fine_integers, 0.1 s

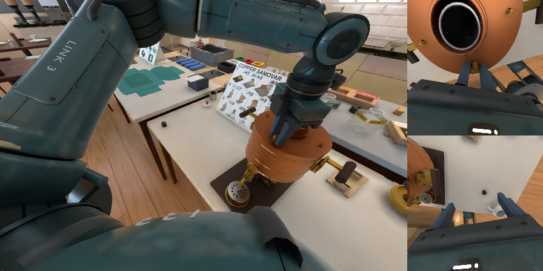R 330 -320 282, 0 1 -100, -13 -99 -1, 98. L 409 -56 255, 0 0 -100, -88 -47 0, 23. Base. Head 22 45. Camera 105 30 505, 66 26 -70, 37 -93 0
32975,-31996,28212,-31296,1992,39,9763,40939,-5633,25523,-26883,16226,-1,2266,0,0,0,3806,7800

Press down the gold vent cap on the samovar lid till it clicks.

32977,-31997,28213,-31296,1991,36,9763,41030,-5595,26523,-26889,16221,-19,2266,0,-1,0,3806,7800
